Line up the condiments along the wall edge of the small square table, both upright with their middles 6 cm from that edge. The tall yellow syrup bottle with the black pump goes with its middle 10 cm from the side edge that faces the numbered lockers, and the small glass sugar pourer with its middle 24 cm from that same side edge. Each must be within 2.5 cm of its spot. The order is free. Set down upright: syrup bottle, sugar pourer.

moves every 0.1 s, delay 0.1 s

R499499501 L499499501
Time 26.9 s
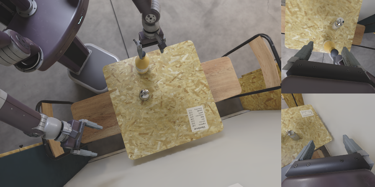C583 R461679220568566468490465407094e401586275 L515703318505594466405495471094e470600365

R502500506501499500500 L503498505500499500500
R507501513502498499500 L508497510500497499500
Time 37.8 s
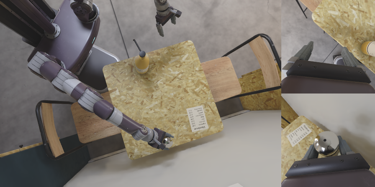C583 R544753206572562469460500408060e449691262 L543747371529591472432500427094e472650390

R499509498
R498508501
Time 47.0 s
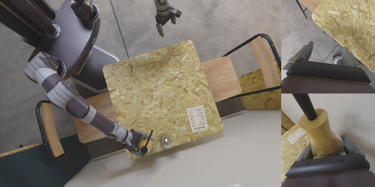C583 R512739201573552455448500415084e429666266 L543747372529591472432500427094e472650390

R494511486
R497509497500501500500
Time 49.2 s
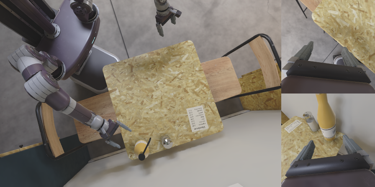C583 R481742215571551452444499417094e414657272 L543747372529591472432500427094e473650390

R489496508
hold
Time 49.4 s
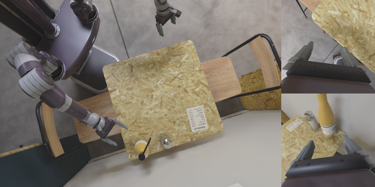C583 R477741217571551452444500417094e411654274 L543747372529591472432500427094e473650390

hold
hold
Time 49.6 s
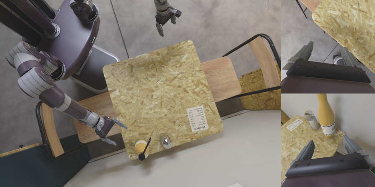C583 R477741218571551452444500417094e411654275 L543747372529591472432500427094e473650390

hold
hold
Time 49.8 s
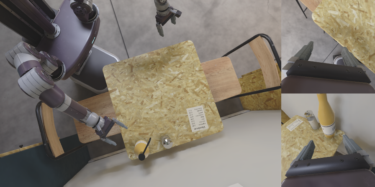C583 R477741218571552452444500417094e411654275 L543747372529591472432500427094e473650390

hold
hold
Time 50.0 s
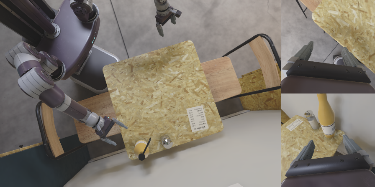C583 R477741218571552452444500417094e411654275 L543747372529591472432500427094e473650390

hold
hold
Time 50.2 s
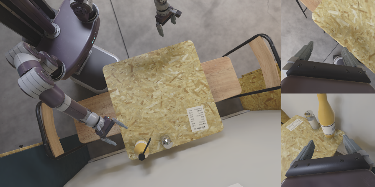C583 R477741218571552452444500417094e411654275 L543747372529591472432500427094e473650390

hold
hold
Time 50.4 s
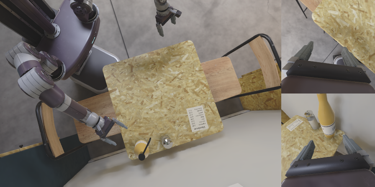C583 R477741218571552452444500417094e411654275 L543747372529591472432500427094e473650390

done
